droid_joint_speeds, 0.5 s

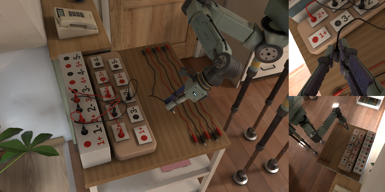R joints 33 113 -79 116 77 -97 -60, 728 162 142, 60 -19 -78, -53 -82 -21, 10. Torso joints 618. Base. Camera 1041 749 920, -23 -62 -75, -95 30 4

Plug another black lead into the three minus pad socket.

[0.42, -0.23, -0.05, 0.38, -0.95, 0.41, -0.63, 1.00, 0.001, 0.000, 0.000, 0.000]
